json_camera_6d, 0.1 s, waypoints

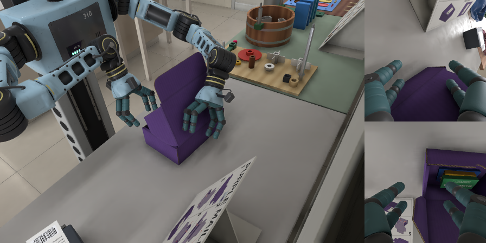R -123 -21 841, 43 81 40, 59 -58 56, 65, tips 19 -41 131, 19 41 131, -19 41 131, -19 -41 131. L 57 27 829, -28 96 2, -80 -22 -57, 75, tips 19 46 131, 19 -46 131, -19 -46 131, -19 46 131. Base. Camera 1486, -8 -73 -67
{"right": {"position": [-0.123, -0.021, 0.841], "rotation": [-0.682, 0.003, 0.731, 0.594, -0.582, 0.556], "gripper": 0.065, "thumb": [0.019, -0.041, 0.131], "index": [0.019, 0.041, 0.131], "middle": [-0.019, 0.041, 0.131], "ring": [-0.019, -0.041, 0.131]}, "left": {"position": [0.057, 0.027, 0.829], "rotation": [0.539, 0.175, -0.824, -0.796, -0.216, -0.566], "gripper": 0.075, "thumb": [0.019, 0.046, 0.131], "index": [0.019, -0.046, 0.131], "middle": [-0.019, -0.046, 0.131], "ring": [-0.019, 0.046, 0.131]}, "base": [0.000, 0.000, 0.000]}

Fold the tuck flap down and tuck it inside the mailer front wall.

{"right": {"position": [-0.143, -0.006, 0.827], "rotation": [-0.708, -0.027, 0.706, 0.584, -0.584, 0.563], "gripper": 0.065, "thumb": [0.019, -0.041, 0.130], "index": [0.019, 0.040, 0.132], "middle": [-0.019, 0.041, 0.131], "ring": [-0.019, -0.041, 0.131]}, "left": {"position": [0.057, 0.026, 0.829], "rotation": [0.544, 0.173, -0.821, -0.795, -0.205, -0.570], "gripper": 0.075, "thumb": [0.019, 0.047, 0.131], "index": [0.019, -0.046, 0.131], "middle": [-0.019, -0.046, 0.131], "ring": [-0.019, 0.045, 0.131]}, "base": [0.000, 0.000, 0.000]}
